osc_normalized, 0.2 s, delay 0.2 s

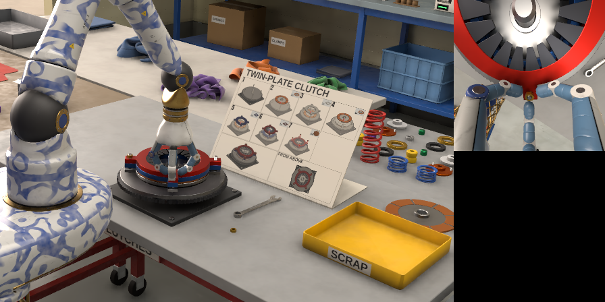R 423 -13 102, -1 0 -100, 21 -98 -1, 25, tips 0 -20 132, 17 11 132, -18 10 132. Base. Camera -721 -1141 822, 71 60 -37, 66 -75 6

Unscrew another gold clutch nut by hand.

[-0.005, -0.002, -0.002, -0.005, -0.001, -0.716, 0.77, 0.000, 0.031, 0.000, -0.026, -0.019, 0.000, 0.026, -0.013, 0.000, 0.000, 0.000, 0.000]
